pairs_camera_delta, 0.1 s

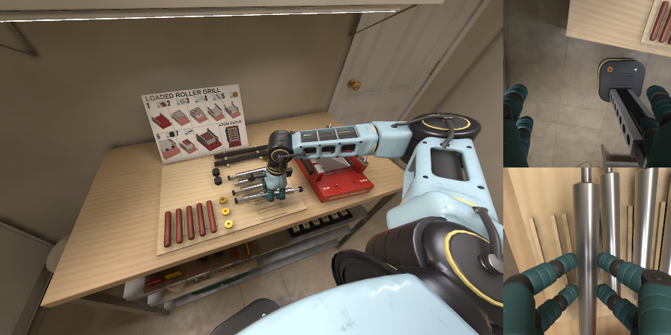R 72 92 601, -1 66 75, -21 -74 64, 16, tips 19 -16 130, 19 16 130, -19 16 131, -19 -16 131. L -440 105 136, 0 70 72, 88 -34 33, 112, tips 19 66 131, 19 -66 131, -19 -66 131, -19 66 131. Base. Head -28 46. Camera 558, 0 -70 -72

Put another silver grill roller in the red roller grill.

R: position x=+34 y=-51 z=+5 rotation rx=-4.1 ry=+17.6 rz=+18.3 grip=-15 thumb thumb_x=+0 thumb_y=+9 thumb_z=-3 index index_x=+0 index_y=-15 index_z=-6 middle middle_x=+0 middle_y=-16 middle_z=-6 ring ring_x=+0 ring_y=+16 ring_z=-7 | L: position x=+0 y=+0 z=+0
